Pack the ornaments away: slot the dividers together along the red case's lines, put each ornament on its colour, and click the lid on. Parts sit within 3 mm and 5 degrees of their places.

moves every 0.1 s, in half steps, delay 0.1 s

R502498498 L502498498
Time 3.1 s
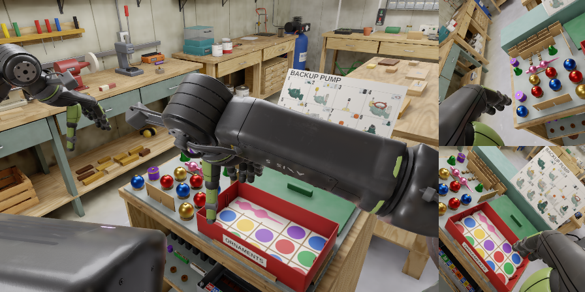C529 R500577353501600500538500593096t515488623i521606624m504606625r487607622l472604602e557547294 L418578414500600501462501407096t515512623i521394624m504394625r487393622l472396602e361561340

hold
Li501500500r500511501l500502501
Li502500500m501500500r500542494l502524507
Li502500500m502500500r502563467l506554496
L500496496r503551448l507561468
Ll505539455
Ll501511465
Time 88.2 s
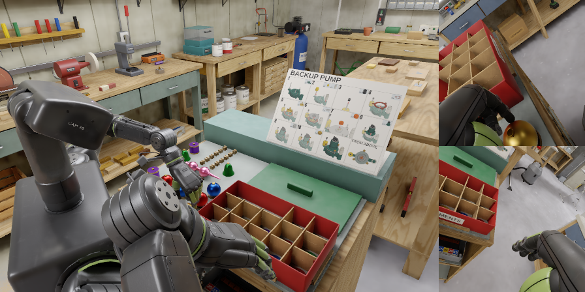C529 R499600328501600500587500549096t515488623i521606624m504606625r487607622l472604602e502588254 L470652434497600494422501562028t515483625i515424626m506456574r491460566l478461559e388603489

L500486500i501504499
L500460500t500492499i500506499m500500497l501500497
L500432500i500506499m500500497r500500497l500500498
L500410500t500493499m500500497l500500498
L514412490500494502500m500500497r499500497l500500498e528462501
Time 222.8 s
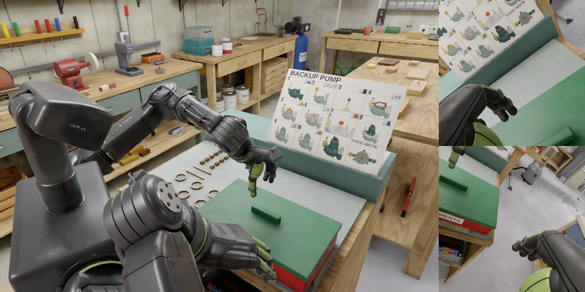C529 R499600328501600500587500549096t515488623i521606624m504606625r487607622l472604602e502587254 L524616414505600500438503421060t515491624i524416625m506416625r490460562l478461556e458570455

L435490555r500500502e443498553
L451496541r500500502l501500502
L474498521r500500502
hold
L498500500
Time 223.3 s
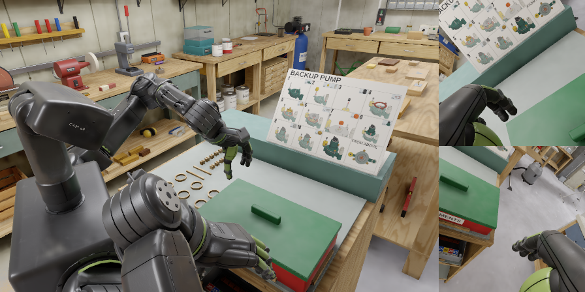C529 R499600328501600500587500549096t515488623i521606624m504606625r487607622l472604602e502588254 L510612426506600500438503421061t515491624i524416625m506416625r490460565l479461559e444568466

hold
hold
hold
hold
hold
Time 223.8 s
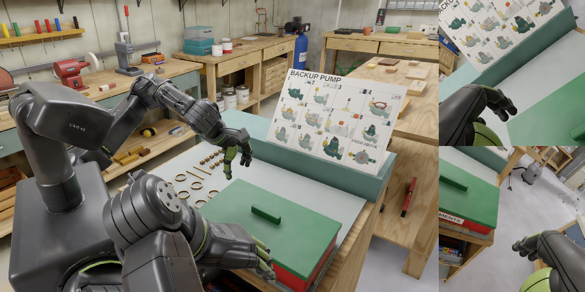C529 R499600328501600500587500549096t515488623i521606624m504606625r487607622l472604602e502588254 L510613426505600500438503421061t515491624i524416625m506416625r490460566l479461559e444568466

hold
hold
hold
hold
hold
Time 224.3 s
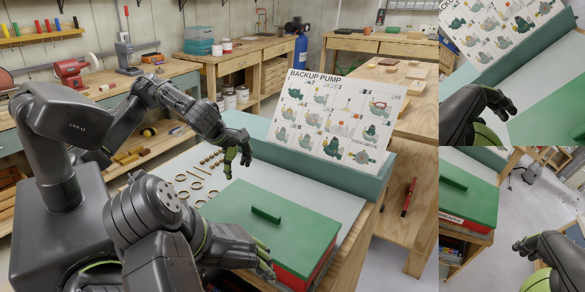C529 R499600328501600500587500549096t515488623i521606624m504606625r487607622l472604602e502588254 L510613426505600500438503421061t515491624i524416625m506416625r490460566l479461559e444568466

hold
